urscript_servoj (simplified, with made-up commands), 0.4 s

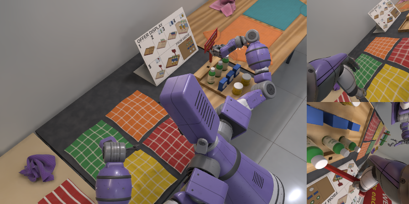R joints 152 124 -75 80 126 -93 -151, 274 -643 197, 91 -27 -30, 16 93 -34, 3, tips 16 34 125, 16 58 125, 6 45 62, -10 43 55. L joints 140 64 -65 122 102 -84 24, 441 166 224, 0 0 -100, -78 63 0, 62, tips 15 -8 124, 24 -85 125, 6 -86 126, -10 -40 66. Torso joints 274. Base. Camera 30 623 1256, 28 -57 -77, -91 -41 -3
right: servoj([2.6591, 2.1600, -1.3147, 1.3976, 2.1959, -1.6160, -2.6287])
right: rq_move(248)
right: set_thumb([0.016, 0.034, 0.125])
right: set_index([0.016, 0.058, 0.125])
right: set_middle([0.006, 0.045, 0.062])
right: set_ring([-0.010, 0.043, 0.055])
left: servoj([2.4403, 1.1156, -1.1284, 2.1237, 1.7759, -1.4650, 0.4198])
left: rq_move(89)
left: set_thumb([0.015, -0.008, 0.124])
left: set_index([0.024, -0.085, 0.125])
left: set_middle([0.006, -0.086, 0.126])
left: set_ring([-0.010, -0.040, 0.066])
set_torso([0.274])
set_base([0.000, 0.000, 0.0000])

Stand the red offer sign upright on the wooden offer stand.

right: servoj([2.6556, 2.1568, -1.3115, 1.3982, 2.1854, -1.6202, -2.6482])
right: rq_move(255)
right: set_thumb([0.017, 0.047, 0.121])
right: set_index([0.018, 0.046, 0.121])
left: rq_move(88)
set_base([0.000, 0.000, 0.0001])
